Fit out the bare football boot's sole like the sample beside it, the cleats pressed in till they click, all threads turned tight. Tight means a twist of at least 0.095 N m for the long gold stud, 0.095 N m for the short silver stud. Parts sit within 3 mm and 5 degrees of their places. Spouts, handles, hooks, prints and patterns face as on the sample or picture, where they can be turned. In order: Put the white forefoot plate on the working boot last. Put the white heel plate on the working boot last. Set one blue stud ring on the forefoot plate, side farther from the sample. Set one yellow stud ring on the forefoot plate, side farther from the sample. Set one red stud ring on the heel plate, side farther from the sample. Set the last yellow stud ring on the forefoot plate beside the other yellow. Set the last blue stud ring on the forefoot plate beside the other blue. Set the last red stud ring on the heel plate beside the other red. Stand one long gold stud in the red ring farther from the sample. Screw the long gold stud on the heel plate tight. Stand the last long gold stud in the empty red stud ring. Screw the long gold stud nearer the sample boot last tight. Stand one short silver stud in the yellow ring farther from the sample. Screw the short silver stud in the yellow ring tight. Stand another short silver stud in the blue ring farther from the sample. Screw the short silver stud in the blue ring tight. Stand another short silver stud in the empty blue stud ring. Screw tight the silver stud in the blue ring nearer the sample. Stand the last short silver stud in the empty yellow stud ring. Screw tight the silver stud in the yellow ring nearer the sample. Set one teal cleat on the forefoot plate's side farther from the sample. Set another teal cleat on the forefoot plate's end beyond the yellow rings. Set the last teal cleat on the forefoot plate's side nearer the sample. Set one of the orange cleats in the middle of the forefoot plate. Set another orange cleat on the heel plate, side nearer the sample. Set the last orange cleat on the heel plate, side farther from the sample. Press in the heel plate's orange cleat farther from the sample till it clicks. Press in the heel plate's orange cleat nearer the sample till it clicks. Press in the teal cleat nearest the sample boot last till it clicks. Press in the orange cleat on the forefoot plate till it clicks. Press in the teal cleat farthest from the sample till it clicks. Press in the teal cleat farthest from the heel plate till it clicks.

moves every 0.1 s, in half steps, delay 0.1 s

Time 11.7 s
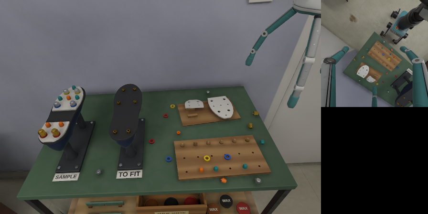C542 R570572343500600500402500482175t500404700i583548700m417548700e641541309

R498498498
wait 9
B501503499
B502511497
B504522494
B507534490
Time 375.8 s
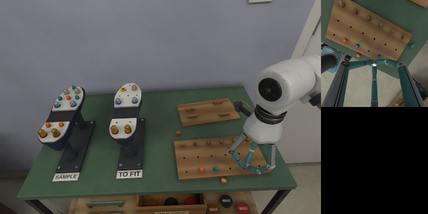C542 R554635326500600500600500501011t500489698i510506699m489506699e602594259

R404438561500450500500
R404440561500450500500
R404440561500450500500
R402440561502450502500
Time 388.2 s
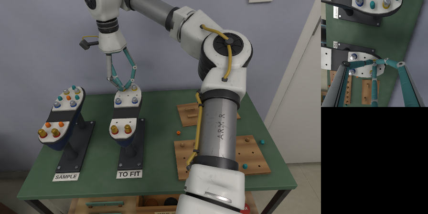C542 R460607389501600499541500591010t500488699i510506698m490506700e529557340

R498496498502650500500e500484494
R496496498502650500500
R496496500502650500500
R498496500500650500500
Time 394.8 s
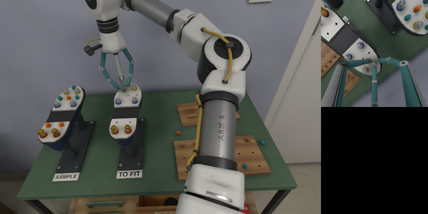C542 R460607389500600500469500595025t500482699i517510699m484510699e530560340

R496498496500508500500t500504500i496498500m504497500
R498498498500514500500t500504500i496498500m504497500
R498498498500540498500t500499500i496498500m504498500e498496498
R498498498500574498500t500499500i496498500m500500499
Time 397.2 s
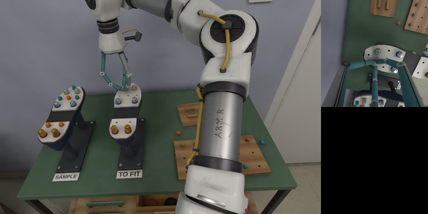C542 R460607389500600499464500407010t500489698i510505699m491507699e529546334

R496494498502650500500
R496496498502650500500i472487487
R496496498500642500500e488478488
R496494498500626500500
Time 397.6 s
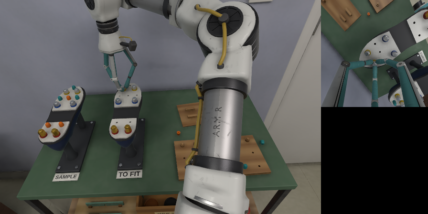C542 R460607389501600500407500462010t500489698i510505699m491507699e528542332

R496494500500588500500
hold
hold
hold
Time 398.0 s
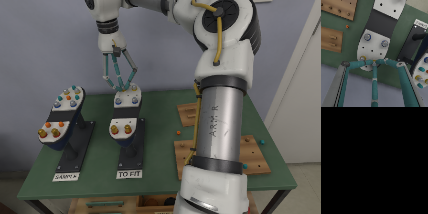C542 R460607389501600499402501518010t500488698i510505699m491507699e526539330

R496494498502502500500
hold
hold
hold
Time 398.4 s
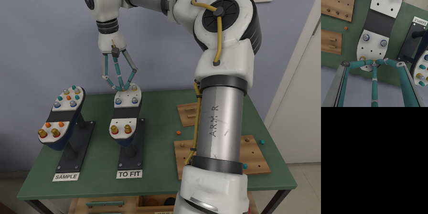C542 R460607389500600500402500521010t500488698i509505699m491506699e526538329

R498494500500496500500t500510496i486494494m514492494
R498494500500492500500t500501500i500500501m500500501
R498496500500490500500t500499500i501500500m499501500
R498496498500490500500t500499500i501501500m499501500
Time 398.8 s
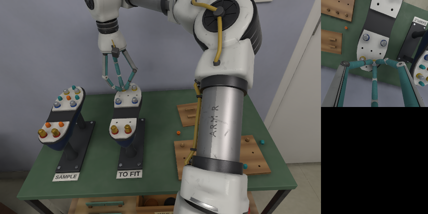C542 R460607389500600500402500520012t500487699i510506699m490507699e526538329

R498498498500490500500t500499499i501501499m499501499
R498496498500484500500t500498499i501501499m498501499
R498496498500460500500t500497500i502502500m498502500
R498498498500430500500t500498500i503502500m497502500
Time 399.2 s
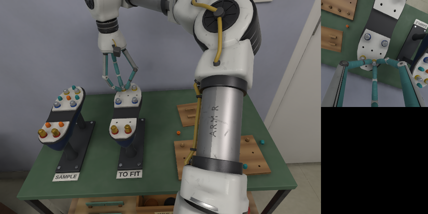C542 R459607389500600500401500514016t500485698i512507699m488508699e526539330

R498500498500398500500t500499501m497501501
R498500498500378500500
R498498498500366500500t500499501i501501501
R498496496500360500500e506524514
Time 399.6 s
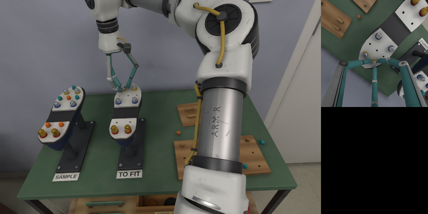C542 R459607389500600500405500468023t500482699i515509699m485509700e527542331

R500496498500358500500
R498496498500358500500
R498498498500358500500
R498498498500358500500
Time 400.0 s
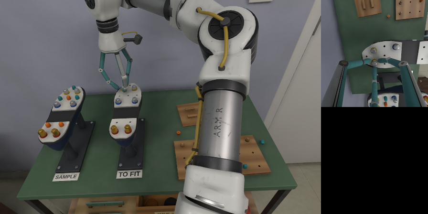C542 R459607389500600500454500411024t500482700i516509700m484509700e528545333

R498498498500358500500
R498496496502358500500e504520510
R498498496500358500500
R498498498500358500500
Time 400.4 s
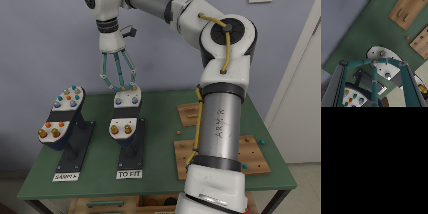C542 R459607389500600500530500405024t500482700i516509700m484509700e529549336

R498498498500358500500
R498500498500358500500
R498498498500358500500
R498496496500358500500e500520510
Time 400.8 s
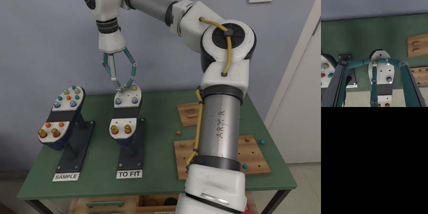C542 R459607389500600500588500453024t500482700i516509700m484509700e530552337

R498498498500358500500
R498498498500360500500
R498498498500368500500
R498498498500382500500
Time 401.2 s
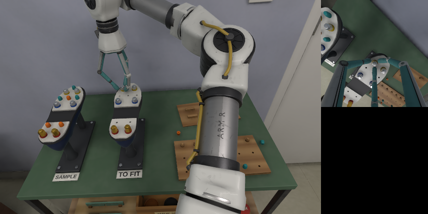C542 R459607389500600500596500529024t500482700i516509700m484509700e530555338

R498496498500418500500
R498498498500454500500
R498498498
hold
